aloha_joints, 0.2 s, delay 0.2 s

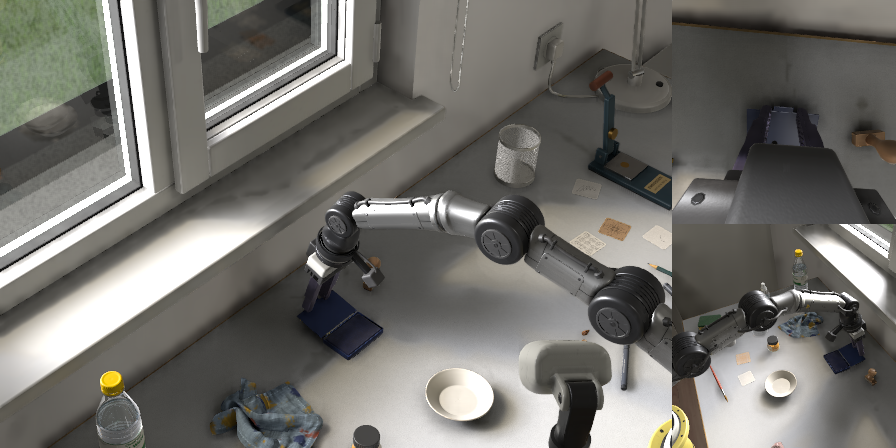R joints -7 69 1 49 -3 46 9, 685 79 34, 27 0 -96, -1 -100 0, 30. Camera -242 1073 1405, 50 -56 -66, -74 -68 2
[-0.126, 1.198, 0.012, 0.851, -0.046, 0.806, 0.162, 0.37]

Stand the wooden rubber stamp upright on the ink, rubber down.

[-0.091, 1.104, 0.015, 0.917, -0.038, 0.837, 0.120, 0.65]
